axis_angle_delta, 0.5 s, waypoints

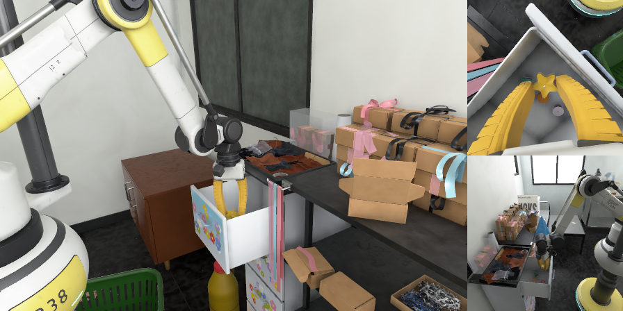R 335 467 127, 4 -6 -100, -99 -14 -3, 37. Camera 592 -315 606, -28 90 -33, 96 28 -5

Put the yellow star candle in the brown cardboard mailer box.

position: 2.6 -1.2 11.7; rotation: 0.48 0.75 -0.46 0.6; gripper: 0.1
